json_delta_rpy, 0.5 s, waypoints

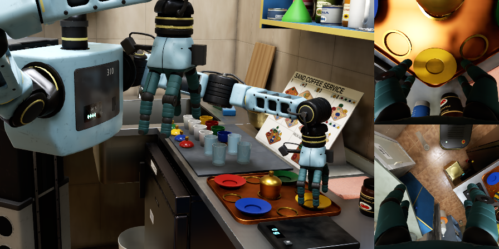R 423 -267 334, 0 0 -100, 0 100 0, 112, tips 19 -66 131, 19 66 131, -19 66 131, -19 -66 131. L 621 229 38, 10 -1 -100, 11 99 0, 91, tips 19 53 131, 19 -54 131, -19 -53 131, -19 53 131. Base. Camera 709 -939 526, -35 90 -27, 93 37 3

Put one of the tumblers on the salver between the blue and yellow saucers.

{"right": {"position": {"x": -0.5, "y": 0.3, "z": 0.3}, "thumb": {"thumb_x": 0.0, "thumb_y": 0.1, "thumb_z": 0.0}, "index": {"index_x": 0.0, "index_y": -0.1, "index_z": 0.0}, "middle": {"middle_x": 0.0, "middle_y": -0.1, "middle_z": 0.0}, "ring": {"ring_x": 0.0, "ring_y": 0.1, "ring_z": 0.0}}, "left": {"position": {"x": -66.4, "y": 61.5, "z": 69.6}, "rotation": {"roll": 0.2, "pitch": 1.8, "yaw": 0.0}, "thumb": {"thumb_x": -0.1, "thumb_y": 0.2, "thumb_z": 0.0}, "index": {"index_x": 0.0, "index_y": 0.2, "index_z": 0.0}, "middle": {"middle_x": 0.0, "middle_y": 0.2, "middle_z": 0.0}, "ring": {"ring_x": 0.0, "ring_y": 0.8, "ring_z": -0.1}}, "base": {"forward": 0.1, "left": 0.0, "turn_left": 0.0}}
